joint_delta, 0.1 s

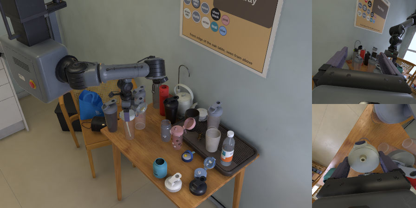R joints 93 45 -125 125 -61 -17 -145, 330 -221 201, 0 0 -100, 76 65 0, 84. L joints 1 72 -78 131 47 23 -149, 311 147 354, 70 -69 17, -70 -71 0, 94. Torso joints 538. Base. Camera -643 -1297 1410, 59 52 -62, 65 -76 -2

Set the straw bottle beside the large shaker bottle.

R540518528539455535609490 L500499500500500500500500
